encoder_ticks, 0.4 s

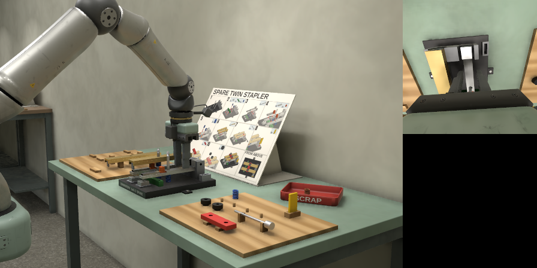R joints 10 42 26 89 -22 54 24, 611 81 71, 0 -1 -100, 0 -100 1, 31. Torso joints 487. Base. Camera -118 -1070 373, 56 81 -16, 82 -57 0
2157,2526,2348,3059,1798,2664,2317,31,487,0,0,2048

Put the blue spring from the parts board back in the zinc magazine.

2221,2510,2347,3045,1814,2692,2240,31,487,0,0,2048
